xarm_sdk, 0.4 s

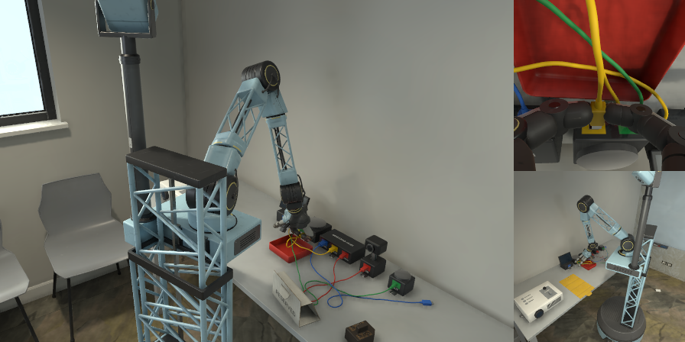R 568 -61 849, 39 0 -92, 18 98 8, 9, tips 0 -19 156, 30 127 155, 0 14 160, -30 126 155. Base. Camera -819 -805 1794, 75 54 -38, 59 -81 2
arm.set_servo_cartesian([567.6, -61.0, 849.2, 175.1, 22.7, 167.7])
arm.set_gripper_position(51)
arm.move_thumb(0.0, -18.6, 156.3)
arm.move_index(30.3, 126.9, 154.7)
arm.move_middle(0.0, 13.8, 159.6)
arm.move_ring(-30.3, 126.0, 155.0)
base.move(0.0, 0.0, 0.0)

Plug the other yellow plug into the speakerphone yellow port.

arm.set_servo_cartesian([590.2, -67.4, 834.5, 175.5, 23.1, 167.6])
arm.set_gripper_position(0)
arm.move_thumb(0.0, -0.6, 146.0)
arm.move_middle(0.0, -16.3, 138.8)
arm.move_ring(-30.3, 126.0, 154.9)
base.move(-0.1, 0.0, 0.0)
